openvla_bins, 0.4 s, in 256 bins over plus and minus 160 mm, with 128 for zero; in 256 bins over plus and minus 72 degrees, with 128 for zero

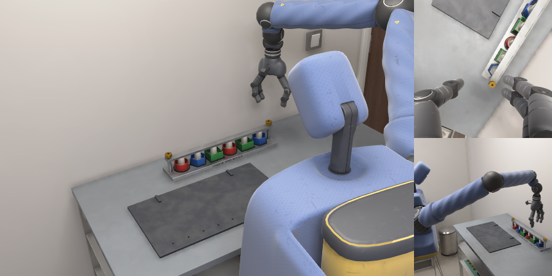R 253 -152 1805, 5 86 50, -81 -26 53, 79, tips 0 -52 177, 15 50 178, -15 50 178. Base. Camera 1822, -6 -86 -50

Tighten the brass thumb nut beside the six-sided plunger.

done
